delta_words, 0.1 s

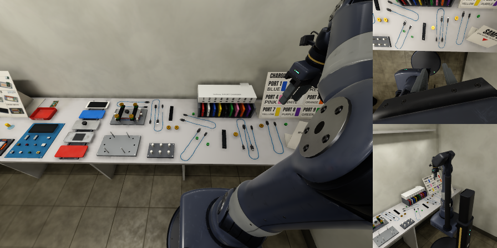R 328 308 344, -1 100 3, 95 0 30, 39. Base. Head 0 52. Camera 1541, 0 79 61, 100 0 0

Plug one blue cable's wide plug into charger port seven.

R left 44 down 36 away 34 tipaway 1 ccw 6 tipleft 1 close 15 E499499
